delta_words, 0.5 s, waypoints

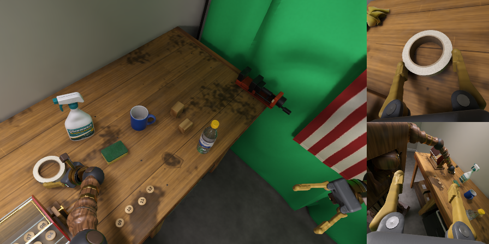R 449 627 187, -91 30 -29, -33 -10 94, 100. L -329 983 382, -78 57 27, 33 1 94, 99. Camera 1005, 14 82 56, 99 -17 0

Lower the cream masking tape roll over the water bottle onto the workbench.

R right 0 tipaway 0 L right 2 up 6 away 1 close 10
